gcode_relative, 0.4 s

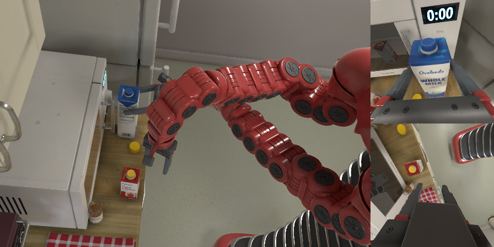R 619 -3 276, 0 0 -100, -92 40 0, 47. L 734 -296 174, 90 0 -43, 0 -100 -1, 80. Camera 644 564 1280, -8 -58 -81, -99 -5 14

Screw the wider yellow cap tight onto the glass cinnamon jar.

T1 G91 G1 X0.0 Y0.1 Z0.0
T2 G91 G1 X-45.9 Y4.3 Z19.7 A-0.1 B-0.6 C0.2 S80.0
